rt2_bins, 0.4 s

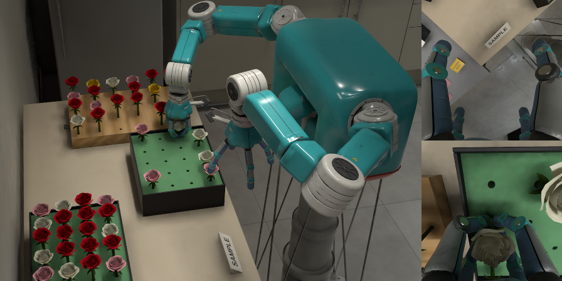R 387 -260 48, 0 0 -100, 74 67 1, 9, tips 0 -11 123, 11 0 123, 0 11 123, -12 0 123. L 350 227 305, 0 0 -100, 0 -100 0, 126, tips 0 73 123, 73 0 123, 0 -73 123, -73 0 123. Base. Camera 752 1315 1259, -23 -76 -61, -96 26 3

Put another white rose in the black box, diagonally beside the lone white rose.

0 128 128 136 128 128 128 146 128 115 128 141 128 128 128 141 128 115 128 128 128 128 128 128 128 128 0 128 128 128 128 128 128 128 128 128 128 128 128 128 128 128
